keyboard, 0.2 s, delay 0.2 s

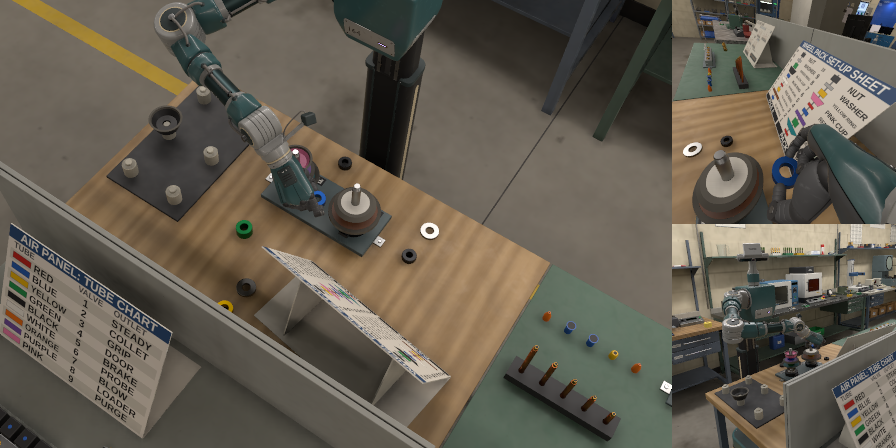R 17 1491 971, 47 88 11, 24 -1 -97, 22, tips 16 21 107, 17 71 108, 7 45 63, -10 43 56, -22 42 51. Base. Camera 2506, 3 85 52, 100 -4 0

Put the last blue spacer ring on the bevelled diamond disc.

> d31 r8 w15 q4 x15
